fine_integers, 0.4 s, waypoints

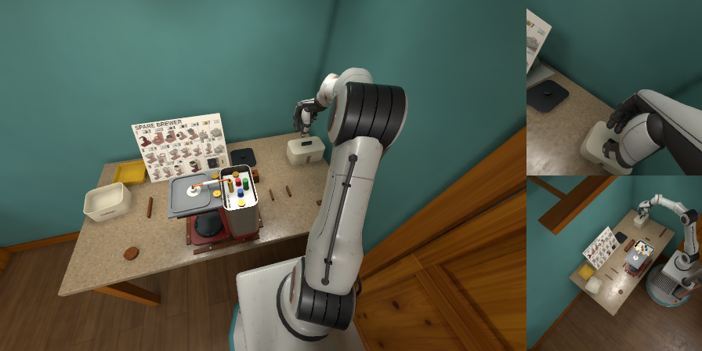R 722 -227 239, -3 4 -100, 100 0 -3, 29, tips 21 41 177, 34 92 179, 9 92 178, -14 57 94, -30 56 84. Base. Camera 17 137 827, 62 -15 -77, -24 -97 0
72215,-22724,23891,-21835,-21883,-59,2931,2134,4133,17677,3410,9150,17861,863,9237,17804,-1394,5712,9384,-3005,5559,8438,0,0,0

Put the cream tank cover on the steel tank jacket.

76631,-29867,15813,-22117,-22079,-23,2902,2146,4125,17679,3408,9156,17859,847,9222,17805,-1394,5725,9328,-3034,5631,8369,4,-3,0
